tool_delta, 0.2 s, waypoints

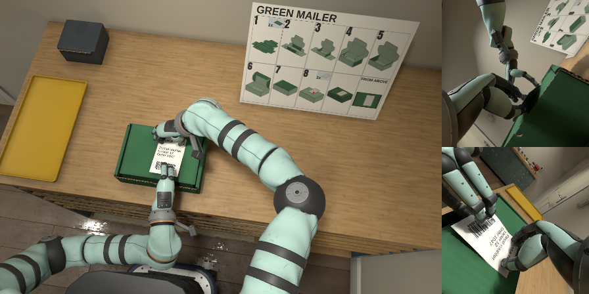R -133 867 335, -1 100 0, -98 -1 20, 37, tips 12 13 105, 17 64 105, 4 63 105. L -141 858 247, -20 62 76, -11 76 -65, 15, tips 13 -26 105, 20 -53 105, 6 -53 106. Base. Camera 950, 0 94 35, 100 0 0

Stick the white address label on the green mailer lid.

R510498495500500500498t500503500i500499501m500501500 L501499502500500500501t500500500i500499501m500501500
